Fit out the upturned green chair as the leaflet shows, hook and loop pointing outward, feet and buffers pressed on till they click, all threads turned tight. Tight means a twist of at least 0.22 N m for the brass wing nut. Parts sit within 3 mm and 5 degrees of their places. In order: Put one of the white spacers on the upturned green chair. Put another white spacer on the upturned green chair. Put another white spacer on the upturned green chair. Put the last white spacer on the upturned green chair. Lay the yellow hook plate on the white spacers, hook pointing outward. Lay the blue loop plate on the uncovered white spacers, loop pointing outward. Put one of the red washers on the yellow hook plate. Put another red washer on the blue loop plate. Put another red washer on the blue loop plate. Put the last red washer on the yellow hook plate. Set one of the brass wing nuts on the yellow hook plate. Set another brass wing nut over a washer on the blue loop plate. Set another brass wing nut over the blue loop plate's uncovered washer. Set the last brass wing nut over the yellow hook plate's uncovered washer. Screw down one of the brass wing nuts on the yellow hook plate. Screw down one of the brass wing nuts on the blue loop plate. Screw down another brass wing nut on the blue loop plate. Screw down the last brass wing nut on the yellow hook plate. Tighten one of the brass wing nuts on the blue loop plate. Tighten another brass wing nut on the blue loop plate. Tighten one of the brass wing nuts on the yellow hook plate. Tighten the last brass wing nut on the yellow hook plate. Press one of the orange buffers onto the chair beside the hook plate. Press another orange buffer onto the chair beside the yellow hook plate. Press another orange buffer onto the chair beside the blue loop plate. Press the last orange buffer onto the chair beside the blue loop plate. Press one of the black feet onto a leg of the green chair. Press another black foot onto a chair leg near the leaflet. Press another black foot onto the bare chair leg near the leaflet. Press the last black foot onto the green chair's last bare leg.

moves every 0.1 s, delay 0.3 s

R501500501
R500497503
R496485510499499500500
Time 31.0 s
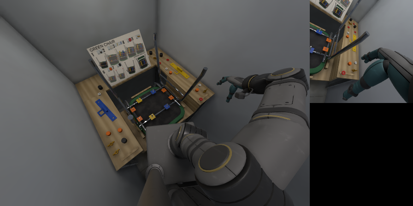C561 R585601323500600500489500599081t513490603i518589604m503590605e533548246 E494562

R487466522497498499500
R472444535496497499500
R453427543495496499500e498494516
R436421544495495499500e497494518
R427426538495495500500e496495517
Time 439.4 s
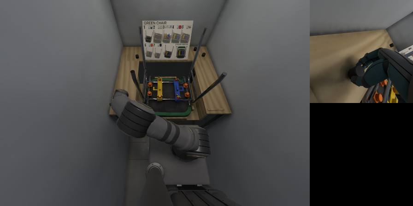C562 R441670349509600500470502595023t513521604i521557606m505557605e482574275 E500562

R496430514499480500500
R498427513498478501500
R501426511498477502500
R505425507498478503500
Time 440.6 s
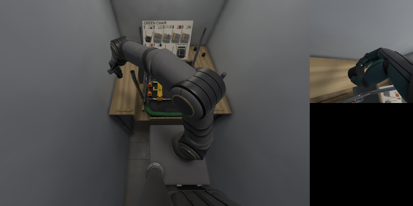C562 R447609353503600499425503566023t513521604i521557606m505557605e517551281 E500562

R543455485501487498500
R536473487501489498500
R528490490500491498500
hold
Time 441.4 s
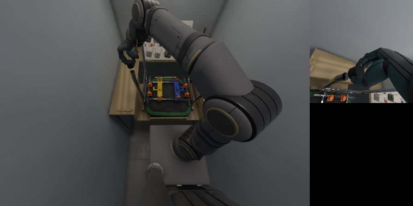C562 R467585345504600502411503546023t513521604i521557606m505557605e532547269 E500562

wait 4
R500501502
hold
hold
hold
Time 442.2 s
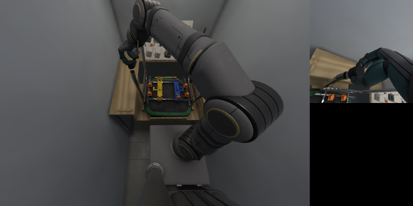C562 R467586344505600502411504546023t513521604i520557605m505557605e532547269 E500562

R501505500499500501500
R501510499498500503500
R502513499
R501513499
R501510500
R500508500
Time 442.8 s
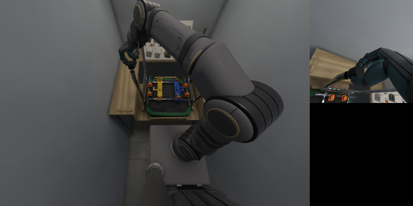C562 R468587344504600501411503546023t513521604i520557605m505557605e532547269 E500562

R500505501
R500505501
R500505501
R500506501
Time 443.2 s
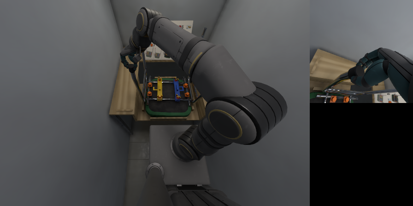C562 R468591344502600500411502546023t513521604i520557605m505557605e533547268 E500562

R500506501
R500507501
hold
R501504501
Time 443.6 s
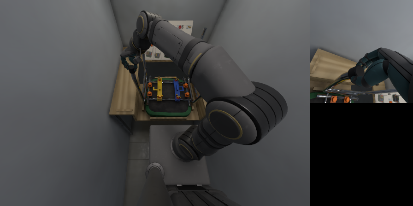C562 R468592344502600500411502546023t513521604i520557605m505557605e533547268 E500562

hold
Rt500515496
hold
hold
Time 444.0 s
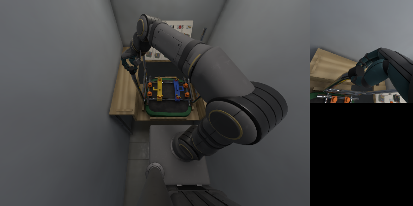C562 R468594344502600500411502546023t513521604i520557605m505557605e533547268 E500562

R501503501498500501500
R501506501497500502500
R501508501
R501507501t501512497i499493498m500494497
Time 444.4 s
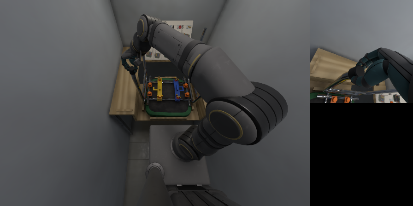C562 R468594344502600500411502546023t512521604i520557605m505557605e533547268 E500562

Rt500504499i500498499m500498499
Rt500499500i500501500m500501500
Rt500499500i500501500
Rt500498500i500502500m500502500
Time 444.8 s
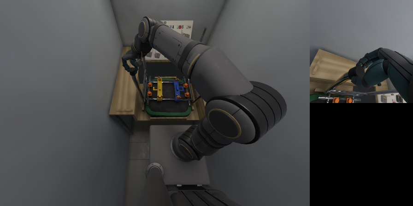C562 R468596344500600498411501546024t512521604i520557605m505557605e533547268 E500562

Rt500498500i500502500m500502500
Rt500496500i500503500m500503500
Rt500497500
Rt501499500i500502500m500502500
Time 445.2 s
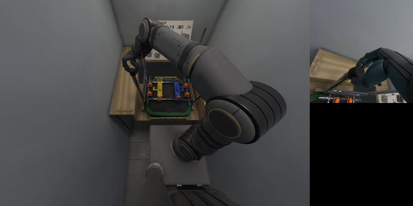C562 R468596344500600498411501546028t512519604i520559605m505559605e533547268 E500562

hold
R500499501
R500495502
R500490502
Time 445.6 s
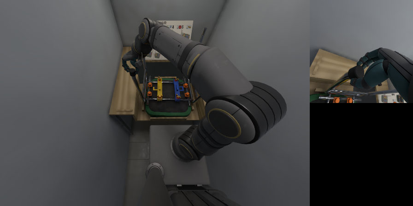C562 R468596343500600498411501546034t512516604i520562605m505562605e533547269 E500562

R500487503
R500488503t500503500i500497500m500497500
R500491502t500505500i500495500m500495500
Ri500495500m500495500
R500498501500500501500t500504500i500495500m501495500
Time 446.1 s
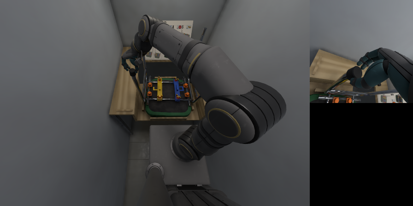C562 R468594344500600498411501546034t513516604i520562605m505563605e532547269 E500562

R500500502499500501500t500504500i500495500m501495500
Ri500495500m500495500
Rt500503500i500494500m500494500
Rt500503500i500494500m500494500
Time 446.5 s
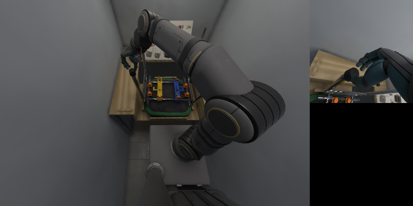C562 R467592344500600498411501546024t513521604i520557605m505557605e532547269 E500562

Rt500504500i500495500m500494500
R500502501t500504500
R500505500t500504500
R498507498t500504500
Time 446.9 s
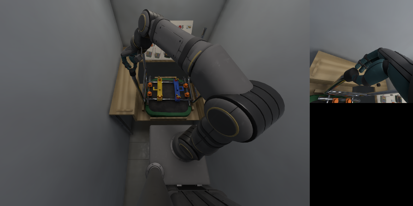C562 R467592344500600497411501546014t513524604i520551606m506551606e532547269 E500562

R495509496t500501499i499498499m500499499
R493510494499500500500t500506498i499496499m500497498
R492511493t501512496i498493498m499494497
R492511492t501514495i499493497m499494497
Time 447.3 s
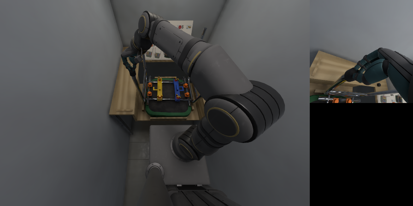C562 R467593344499600497411501546006t513529604i520548606m505547606e532547269 E500562

R492511492i499495498
R494513493
R497514495
R500515498
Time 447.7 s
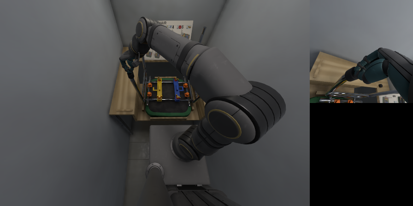C562 R465595342499600497411501546000t513536602i519543604m505542603e532547268 E500562

R502516500
R502516500
R502516500
hold
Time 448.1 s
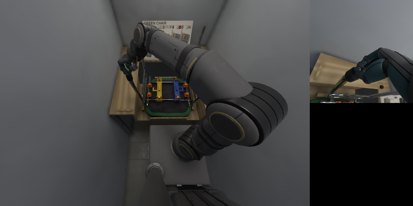C562 R463597340498600497411500546000t513537602i519542603m504542603e533547268 E500562

hold
hold
R503517499
R503518499
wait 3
R501510501
